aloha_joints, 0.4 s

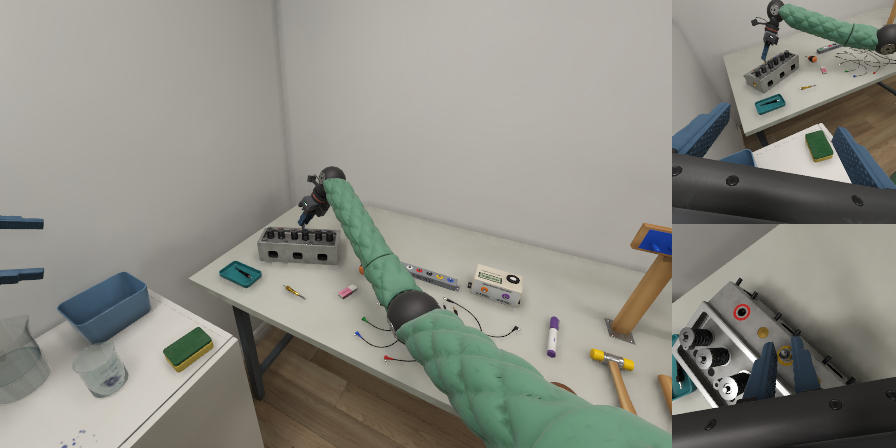R joints 58 5 -17 55 40 -86 -19, 1090 -98 95, 29 44 -85, 58 -78 -21, 17. L joints 15 65 5 116 -67 62 -58, 687 417 329, 45 -81 -39, -88 -33 -33, 110. Torso joints 672. Camera 152 -14 636, 84 -18 -51, -21 -98 1
[0.254, 1.129, 0.082, 2.028, -1.168, 1.074, -1.009, 1.00, 1.007, 0.084, -0.292, 0.953, 0.700, -1.498, -0.330, 0.15, 0.672]

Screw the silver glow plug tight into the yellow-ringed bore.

[0.253, 1.129, 0.082, 2.028, -1.168, 1.074, -1.010, 1.00, 1.056, 0.082, -0.262, 0.807, 0.867, -1.547, -0.679, 0.15, 0.672]
